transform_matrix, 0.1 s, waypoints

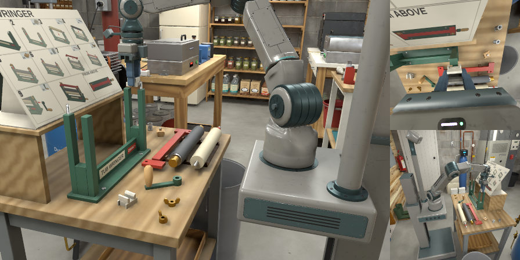R 564 -54 252, 0 0 -100, 1 -100 0, 32. Base. Camera 92 895 461, 25 -91 -34, -96 -27 2
matrix: 1.000 0.006 0.004 0.564 0.006 -1.000 0.003 -0.054 0.004 -0.003 -1.000 0.252; gripper: 0.032
base: 0.000 0.000 0.000

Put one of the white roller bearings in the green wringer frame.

matrix: 1.000 0.008 0.006 0.564 0.008 -1.000 -0.001 -0.054 0.006 0.001 -1.000 0.237; gripper: 0.028
